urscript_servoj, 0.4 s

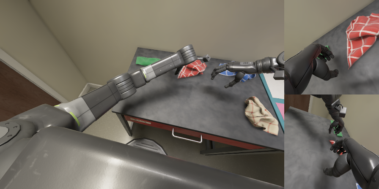R joints 48 48 -30 76 99 -85 -47, 497 -295 970, -12 21 -97, 45 88 14, 61, tips 15 8 124, 21 85 125, 4 85 125, -13 86 122, -28 88 110. L joints 59 -9 -56 62 9 -86 63, 587 -75 911, 1 0 -100, -98 -18 -1, 40, tips 15 -20 124, 21 -74 126, 4 -74 125, -13 -75 122, -28 -77 109. Torso joints 333. Base. Head 14 58. Camera 68 13 1409, 50 13 -86, 24 -97 -1
servoj([0.8392, 0.8430, -0.5212, 1.3348, 1.7220, -1.4888, -0.8208]) # right
rq_move(92) # right
set_thumb([0.015, 0.008, 0.124]) # right
set_index([0.021, 0.085, 0.125]) # right
set_middle([0.004, 0.085, 0.125]) # right
set_ring([-0.013, 0.086, 0.122]) # right
set_little([-0.028, 0.088, 0.110]) # right
servoj([1.0294, -0.1494, -0.9853, 1.0765, 0.1563, -1.4932, 1.0953]) # left
rq_move(150) # left
set_thumb([0.015, -0.020, 0.124]) # left
set_index([0.021, -0.074, 0.126]) # left
set_middle([0.004, -0.074, 0.125]) # left
set_ring([-0.013, -0.075, 0.122]) # left
set_little([-0.028, -0.077, 0.109]) # left
set_torso([0.333])
set_base([0.000, 0.000, 0.0000])
set_head([0.2384, 1.0095])

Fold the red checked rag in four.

servoj([0.7857, 0.9343, -0.4897, 1.3403, 1.8484, -1.5485, -0.8856]) # right
rq_move(90) # right
set_index([0.021, 0.086, 0.125]) # right
servoj([1.1271, -0.2873, -1.1572, 0.8289, 0.2441, -1.4588, 1.3281]) # left
set_middle([0.004, -0.075, 0.125]) # left
set_little([-0.027, -0.077, 0.109]) # left
set_base([0.000, 0.000, 0.0001])
